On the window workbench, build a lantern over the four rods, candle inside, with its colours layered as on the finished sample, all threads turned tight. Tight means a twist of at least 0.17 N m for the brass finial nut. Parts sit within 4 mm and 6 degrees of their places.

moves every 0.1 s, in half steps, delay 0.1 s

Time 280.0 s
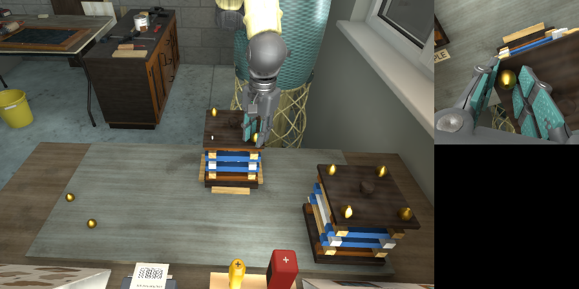C542 R528615391501600500420501560031e514471474

R500500500500406500500
R500500500499398502500
R500500500499396502500
R502500501500396500500e403530489
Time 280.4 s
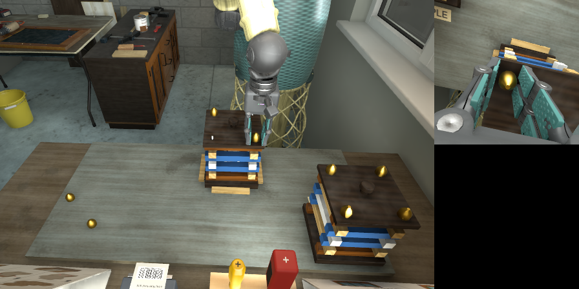C542 R528614391500600500400500500030e499474472

R500500500500396500500
R498500499500396500500
R502500501500396500500
R503500502500396500500
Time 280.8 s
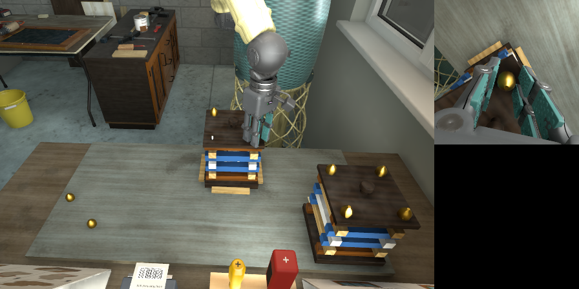C542 R528614391500600500430500429030e480480470

R502500501500394500500e420550488
R500500500500394500500
R500500500501396498500
R502500501500396500500
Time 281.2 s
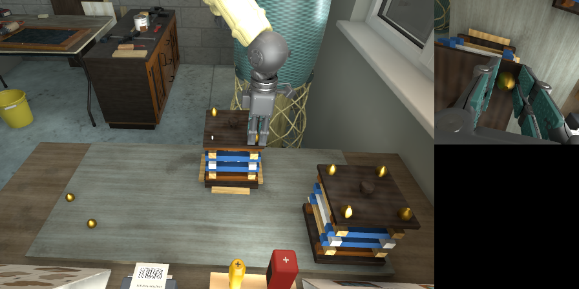C542 R528614391500600500501500400030e464490467

R502502501498396499500
R502500501500396500500e448552489
R500500500500396500500
R501502498500396500500
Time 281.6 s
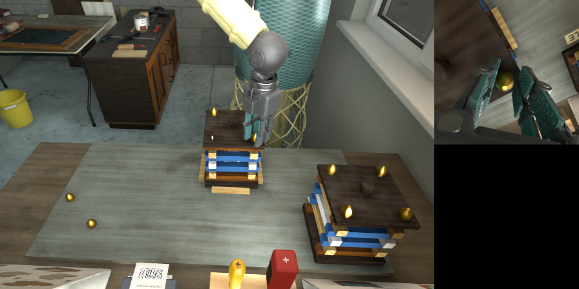C542 R529614391500600500572500430030e452501465

R502502501500396500500
R503500502500394500500e465546492
R502500501498398499500
R500500500500416500500
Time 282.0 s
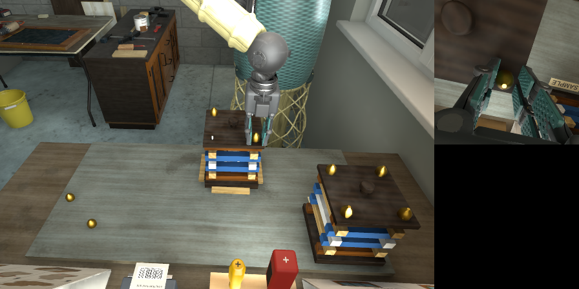C542 R529614391500600500600500502030e444510463

R500500500500442500470
R503500499500490500500e494508499
R502500501500536500500e504492500
R504500500501574498500
